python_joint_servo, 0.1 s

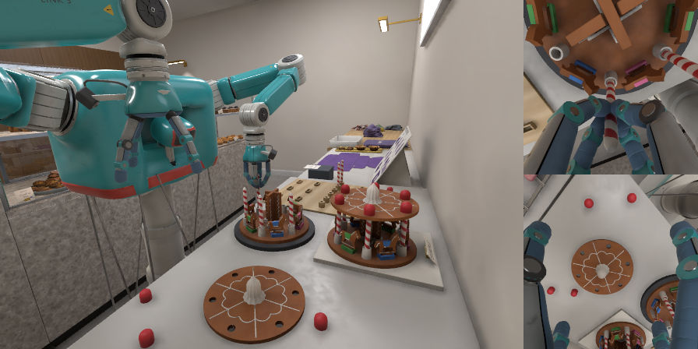R joints 78 71 -51 129 107 -100 -13, 334 -246 1136, 0 0 -100, 0 100 0, 126, tips 0 -73 123, 72 0 123, 0 72 123, -72 0 123. L joints 98 50 -103 134 -96 62 28, 294 148 977, 0 0 -100, 27 -96 0, 4, tips 0 9 123, 9 0 123, 0 -9 123, -9 0 123. Torso joints 516. Base. Camera 671 -536 1224, -45 85 -27, 89 45 -5
right.servo_j([1.355, 1.244, -0.897, 2.258, 1.861, -1.744, -0.224])
right.gripper.move(0.126)
right.move_thumb(0.000, -0.073, 0.123)
right.move_index(0.072, 0.000, 0.123)
right.move_middle(0.000, 0.072, 0.123)
right.move_ring(-0.072, 0.000, 0.123)
left.servo_j([1.716, 0.864, -1.800, 2.341, -1.668, 1.083, 0.497])
left.gripper.move(0.004)
left.move_thumb(0.000, 0.009, 0.123)
left.move_index(0.009, 0.000, 0.123)
left.move_middle(0.000, -0.009, 0.123)
left.move_ring(-0.009, 0.000, 0.123)
torso.move(0.516)
base.move(0.000, 0.000, 0.000)

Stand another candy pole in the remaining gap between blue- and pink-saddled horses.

left.servo_j([1.709, 0.858, -1.804, 2.339, -1.679, 1.080, 0.504])
left.gripper.move(0.000)
left.move_thumb(0.000, -0.004, 0.115)
left.move_index(-0.011, 0.000, 0.110)
left.move_middle(0.000, 0.011, 0.111)
left.move_ring(0.008, 0.000, 0.111)
